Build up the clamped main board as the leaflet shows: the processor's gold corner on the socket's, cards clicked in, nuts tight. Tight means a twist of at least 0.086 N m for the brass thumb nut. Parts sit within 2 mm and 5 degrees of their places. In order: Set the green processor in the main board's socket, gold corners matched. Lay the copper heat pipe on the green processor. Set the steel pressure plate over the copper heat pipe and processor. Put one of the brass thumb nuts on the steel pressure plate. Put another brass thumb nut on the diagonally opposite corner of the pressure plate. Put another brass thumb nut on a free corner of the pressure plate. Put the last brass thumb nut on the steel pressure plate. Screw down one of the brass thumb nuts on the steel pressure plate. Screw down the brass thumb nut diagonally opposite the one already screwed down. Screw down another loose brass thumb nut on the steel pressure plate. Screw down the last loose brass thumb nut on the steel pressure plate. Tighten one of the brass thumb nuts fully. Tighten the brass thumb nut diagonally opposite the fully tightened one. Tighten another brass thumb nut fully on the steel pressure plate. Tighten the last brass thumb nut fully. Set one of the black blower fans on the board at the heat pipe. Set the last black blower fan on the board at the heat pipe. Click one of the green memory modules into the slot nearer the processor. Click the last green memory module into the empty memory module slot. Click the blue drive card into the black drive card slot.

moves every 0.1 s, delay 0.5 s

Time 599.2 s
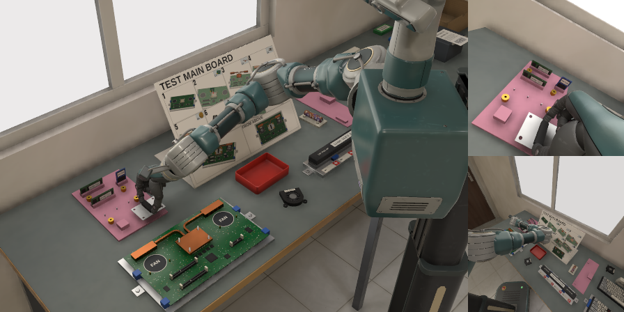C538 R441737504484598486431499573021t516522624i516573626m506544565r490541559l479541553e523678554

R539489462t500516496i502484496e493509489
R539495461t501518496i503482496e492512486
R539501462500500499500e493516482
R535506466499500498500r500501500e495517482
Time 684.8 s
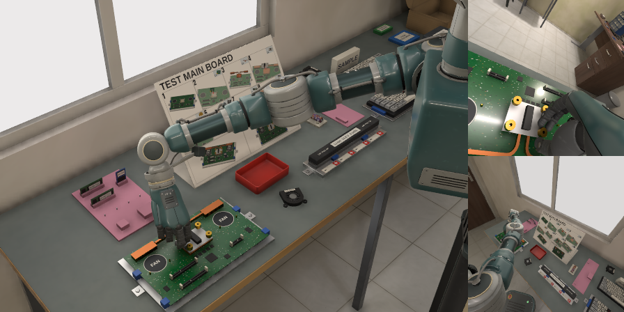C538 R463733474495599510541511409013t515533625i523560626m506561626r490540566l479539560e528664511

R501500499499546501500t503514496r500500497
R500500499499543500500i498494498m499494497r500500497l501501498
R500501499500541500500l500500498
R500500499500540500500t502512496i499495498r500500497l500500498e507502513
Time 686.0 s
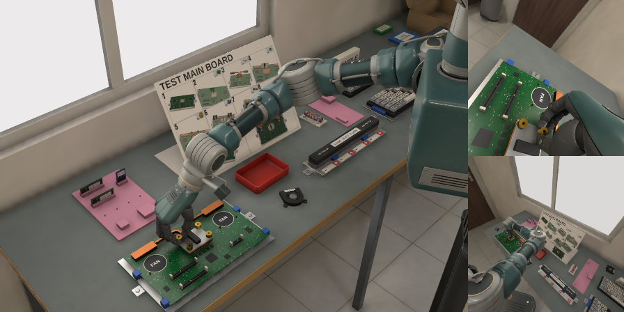C538 R463734474506600505410508456006t514536624i524557625m506558624r491540558l479540553e539672543

R501500501501557499500m500499499e481482456
R501500501501557499500e481475453
R501500502501557500500e486478449
R502500502501548500500
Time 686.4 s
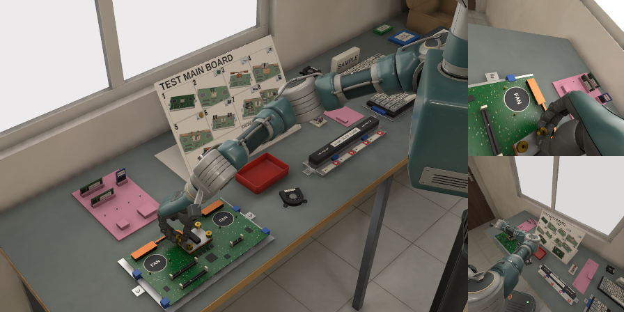C538 R463734473506600498405506532006t514535624i523557625m506556624r490541557l478541552e539679534

R502500502501528499500e497490471
R502500502500510499500
hold
hold
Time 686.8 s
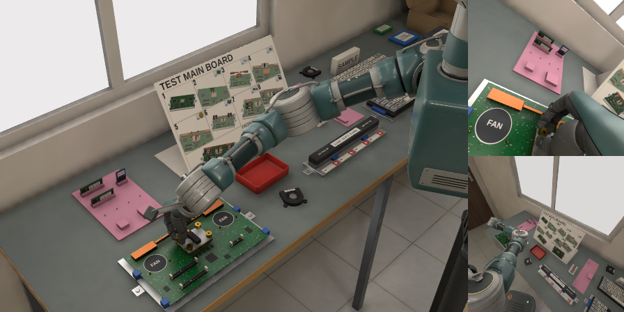C538 R463733473501600493458507590006t514535624i523557625m506557624r490543556l478542551e533675516

R502500502500497500500t502509498i500497499
R501499502500491500500t500502500i500499500m500499500
R500497502500474499500t500499500i500501500m500501500
R500495502500456499500t500499500i499502500m500502500
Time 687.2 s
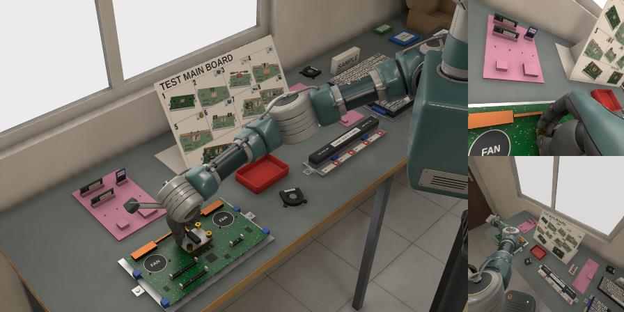C538 R463733473498600494491506599006t514535624i523556625m506557624r490543556l478542551e531671504

R500496501500445500500t500499499i500502500m500503500e502493552
R501498500500441500500t500499499i500503500m500503500e504489552
R501499499501439499500m500501500
R501500499501438499500i500502500e508489545
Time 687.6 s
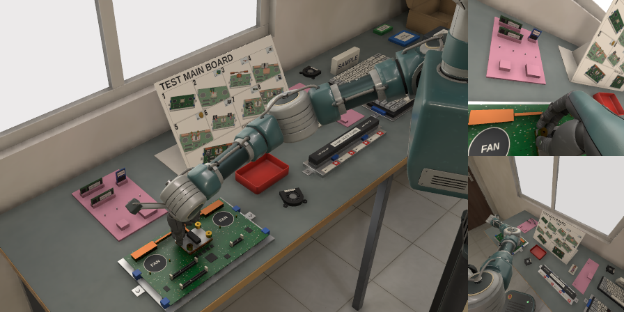C538 R463733473499600494482506598008t513534625i524557625m506557624r490543556l478542551e531671506

R501499498500439500500
R502499498499441500500t500499500i500502500m500501500r500500503l501498502e507485532
R501499498500448500500t501499500m500502501r500499504l500499503e503483520
R500499498500455500500l501498506
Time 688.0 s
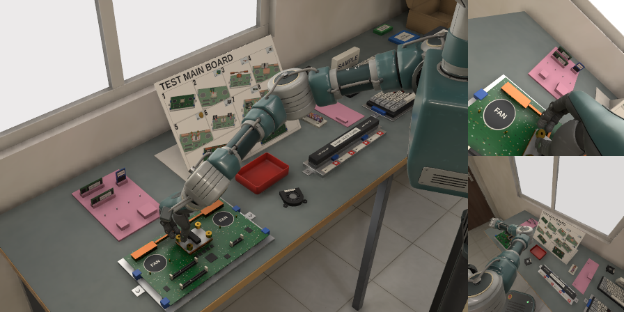C538 R463732474505600497419506558014t514531624i523559625m506561624r490543556l478542551e532669525

R501500498499459500500l500499504
R501499499499461500500r500500502
R501499499500462500500l500500501
R501499499500462500500t500499501r500500502
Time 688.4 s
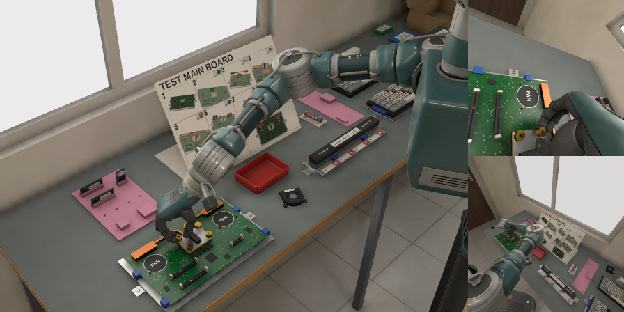C538 R463733474507600504403508478015t514531624i523561625m506561624r490543558l478541552e535664541

R501500499500460500500
R501501499500457500500r500499503l501500501
R501501498500456500500
R502502498500460500500r500499503l500500501
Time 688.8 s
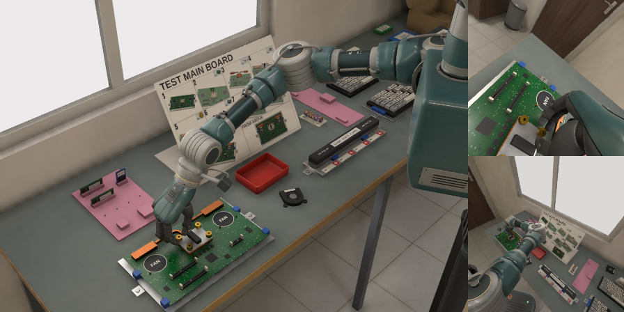C538 R463733474504600509431509428015t515532624i523562625m506562625r490542561l478540557e535661544

R502501499500466501500l500500501
R502501499500469501500
R501501500501471500500
R502501499501480500500l500499501
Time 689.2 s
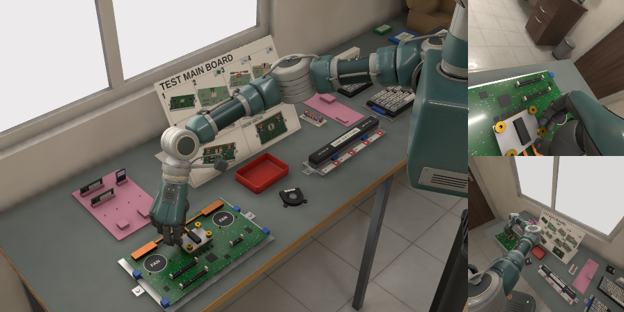C538 R463733474500599511482511402017t515531625i523562625m506562625r490541564l479540558e534666537

Ri501501500
hold
Ri501503501
Rt500503499i501502501m500499500
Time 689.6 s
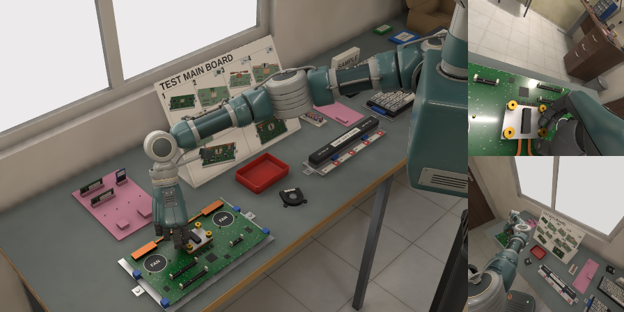C538 R463733474496599510530511405016t515531625i523562625m506562625r490540566l479540559e530666521

R502500500500502500500t500506500i500498501m500496501
R501501501500505500500i500497501
R501501501501513501500t500499500i500496500m500495500e503502526
R501501501501522501500t500504499i500499500m500499499
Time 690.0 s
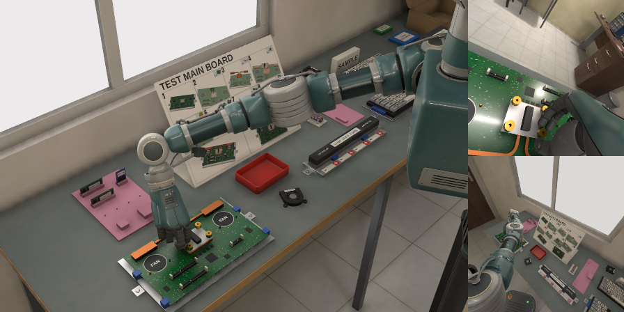C538 R463733473495599510542511410016t515531625i524561625m506562625r490540566l478539560e528664511

R501501501500534500500t501509497i499498499m500498498r500500498l501501498
R501501501500545500500t502514495i499496498m500496497r500500497
R501500500500548501500t502514495i499495498m500494497l501501497e513498547
R501500500499545501500t502513496i499494498m500493497r500500497
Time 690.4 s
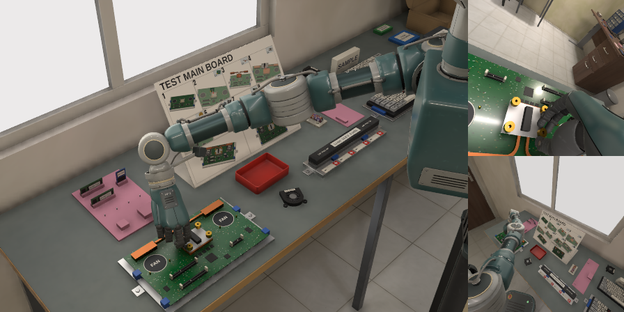C538 R463733474495599510537511408011t515533625i524559626m506559626r490540566l478539560e528664512

R500500499499542501500r500500497l500500498
R500500499500540501500r500500497l500500498
R500500500500538501500r500500497l500500498e504500510
R500500501499538500500e508518505
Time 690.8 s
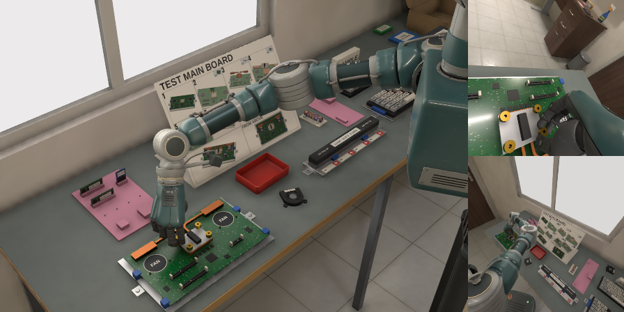C538 R463734474500599511486511402007t514536624i524558625m506558625r490540564l479540558e532666531

R499500501500543500500r500501497l500501498e512534497
R499500502500550501500t502510497i499495498m500494498l500501498e509534488
R499500502501555501500t501508497i499496498m500496498l500501498
R499500502501556501500t501510497i498494498m500495498r499501499l500501498
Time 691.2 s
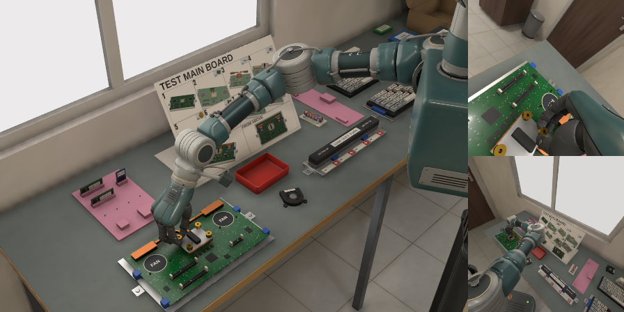C538 R463734474504600509434509426006t514536624i524557625m506558625r490540560l479540555e535662542

R499500502500556501500t500511496
R500499502500557501500t501513496i498493498r500501499e489503461
R500500502500557500500t501514496i499494498m499498499r500501499e484490458
R500500502501556500500e484487453
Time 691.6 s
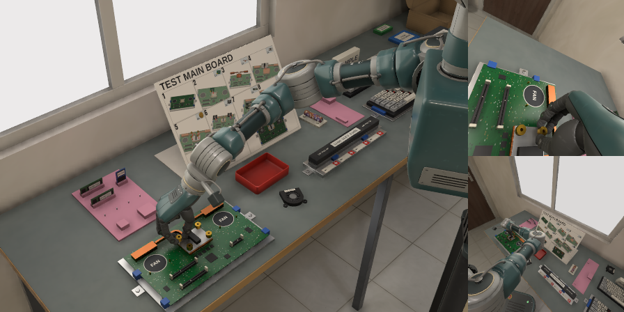C538 R463734474507600503402507480007t516536624i524558625m506557624r490541557l478541552e539672542

R501499502501556500500t501515495e487486449
R502500502501556499500e490483447
R502500502500541500500
R502499502500519500500
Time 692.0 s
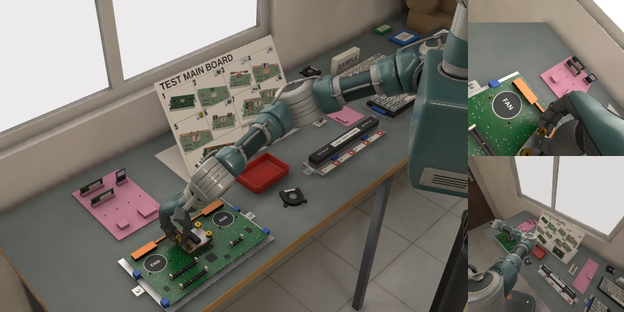C538 R463734474505600496418506557007t515535624i523557625m506555624r490542556l478542551e537678529

hold
hold
R501499503500497500500t505513496i499496498
R501499503500491500500t502506499i499498500m500499500
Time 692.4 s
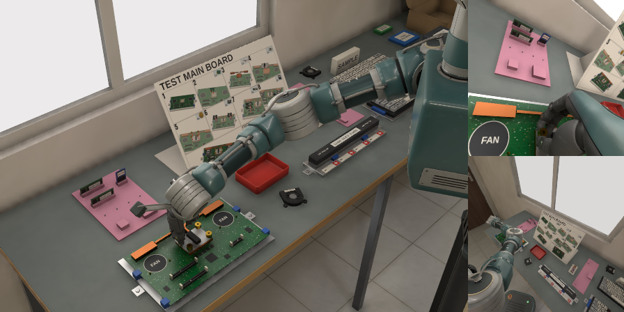C538 R463733473499600494482506598006t513535624i524556624m506556624r490543556l478542551e531672509

R500494503500474500500t499500500i500501500m500501500e498496527
R500489502500457499500t499499500e499491544
R503487502500445499500t499499500i500502500m500502500e501489555
R508490501500440499500t500499499i500503500m500503500e506489559
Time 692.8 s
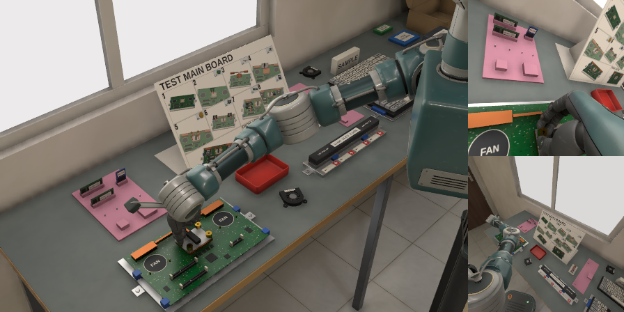C538 R463733473498600493491506599006t513535624i524556625m506556624r490543556l478542551e531671505

R514495500500438500500t501497500i500504501m500504501r500498503l500499501e510489559
R518498500500439500500t502498500m500504501r500498506l501498505e514488556
R520500500500439499500i500502500r500498506l500498504e516487550
R520499500500439499500t502500500m501502500r500500503l501498504e515485542
